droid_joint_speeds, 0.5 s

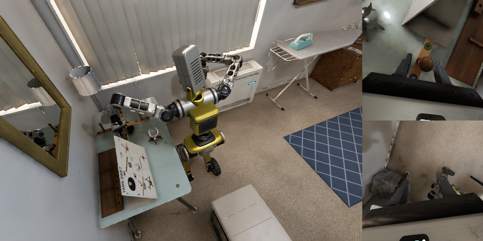R joints 115 54 -114 97 -76 84 -88, 459 -283 951, 0 0 -100, -79 -62 0, 64. L joints -28 128 -30 93 -45 67 -11, 214 542 858, -49 -7 -87, -15 99 1, 50. Torso joints 357. Base. Camera -714 399 1947, 61 -22 -76, -42 -90 -7

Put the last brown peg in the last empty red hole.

[0.00, 0.00, 0.00, 0.00, 0.00, 0.00, 0.00, 0.42, 0.09, 0.16, 0.07, -0.17, 0.15, 0.31, -0.11, 0.55, -0.002, 0.000, 0.000, 0.000]
